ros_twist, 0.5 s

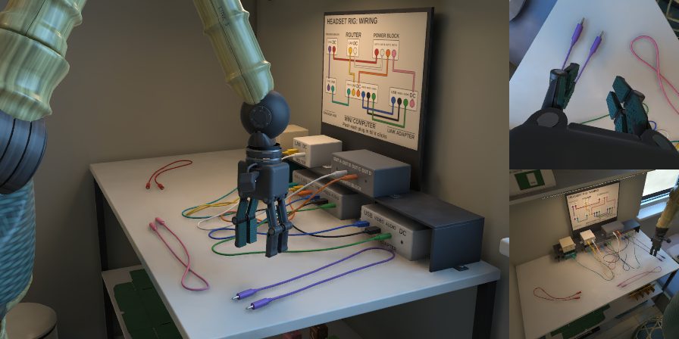R 464 -376 84, -6 -1 -100, -9 100 -1, 60. Camera -192 -1020 464, 68 68 -26, 71 -71 -1

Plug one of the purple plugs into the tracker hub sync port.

twist: {linear: {x: -0.045, y: -0.046, z: -0.037}, angular: {x: 0.01, y: 0.02, z: -0.44}}
gripper: {position: 0.060}
